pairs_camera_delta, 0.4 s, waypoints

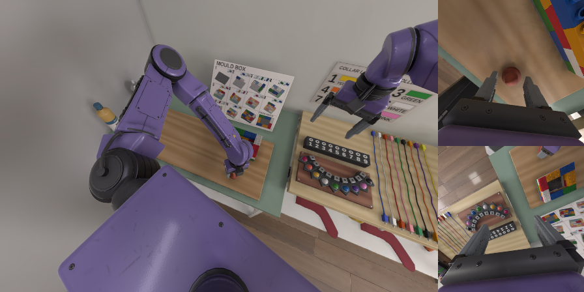R 344 -64 444, 0 51 86, -79 -53 31, 94. L 71 126 691, 0 51 86, 96 -25 15, 56. Base. Head 38 59. Camera 703, 0 -51 -86

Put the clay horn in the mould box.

R: position x=+0 y=+0 z=+0 | L: position x=+0 y=+9 z=+16 rotation rx=+0.1 ry=+0.1 rz=-0.1 | base forward=+0 left=+0 turn_left=+0.0
